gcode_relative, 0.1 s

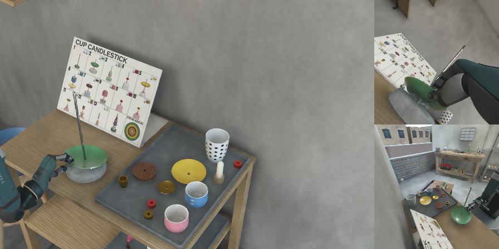R 636 21 76, 89 -3 -46, 46 7 89, 0, tips 15 38 123, 20 50 125, 3 50 123. Base. Camera 14 -896 1121, 63 44 -64, 60 -80 3

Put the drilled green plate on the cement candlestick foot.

G91 G1 X-0.9 Y-0.8 Z-3.1 A0.0 B1.3 C0.0 S0.0
